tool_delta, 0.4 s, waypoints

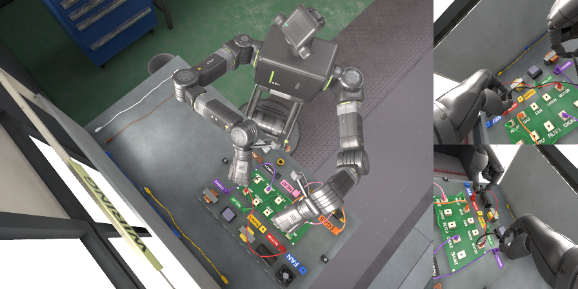R 93 950 200, 6 100 -1, -14 0 -99, 1, tips 16 35 124, 18 57 126, 7 45 63, -10 43 56, -22 42 51. L 207 949 65, -4 100 6, 82 0 58, 3, tips 15 -33 124, 16 -57 126, 6 -45 64, -10 -43 56, -21 -42 51. Base. Camera 1169, -1 94 33, 100 1 0

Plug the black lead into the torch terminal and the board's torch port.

R600448542505543491499t504516495i501484493m500500500r500500499l500500500 L553499539493543528497t501493498i501507498m500500500r500500500l500500500 B500500500
